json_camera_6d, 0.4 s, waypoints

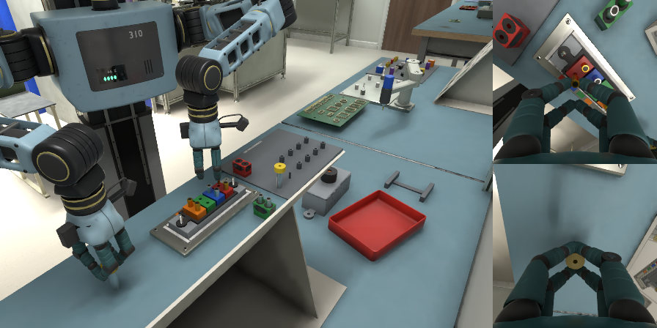R -234 172 579, 2 84 54, 89 23 -40, 0, tips 19 -3 130, 19 4 130, -19 4 130, -19 -2 129. L -83 19 757, 2 85 53, 12 53 -84, 6, tips 18 12 130, 19 -11 131, -19 -6 128, -19 6 128. Base. Camera 508, -2 -84 -53
{"right": {"position": [-0.234, 0.172, 0.579], "rotation": [0.462, -0.484, 0.743, 0.887, 0.229, -0.402], "gripper": 0.000, "thumb": [0.019, -0.003, 0.130], "index": [0.019, 0.004, 0.130], "middle": [-0.019, 0.004, 0.130], "ring": [-0.019, -0.002, 0.129]}, "left": {"position": [-0.083, 0.019, 0.757], "rotation": [0.992, -0.085, 0.094, 0.125, 0.527, -0.841], "gripper": 0.006, "thumb": [0.018, 0.012, 0.130], "index": [0.019, -0.011, 0.131], "middle": [-0.019, -0.006, 0.128], "ring": [-0.019, 0.006, 0.128]}, "base": [0.000, 0.000, 0.000]}

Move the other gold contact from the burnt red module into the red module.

{"right": {"position": [-0.234, 0.172, 0.579], "rotation": [0.462, -0.484, 0.743, 0.887, 0.229, -0.402], "gripper": 0.000, "thumb": [0.019, 0.002, 0.128], "index": [0.019, -0.005, 0.126], "middle": [-0.019, -0.002, 0.127], "ring": [-0.019, 0.004, 0.127]}, "left": {"position": [-0.083, 0.028, 0.762], "rotation": [0.992, -0.086, 0.093, 0.124, 0.527, -0.841], "gripper": 0.000, "thumb": [0.018, 0.002, 0.127], "index": [0.019, 0.004, 0.123], "middle": [-0.019, 0.003, 0.124], "ring": [-0.019, -0.002, 0.124]}, "base": [0.000, 0.000, 0.000]}
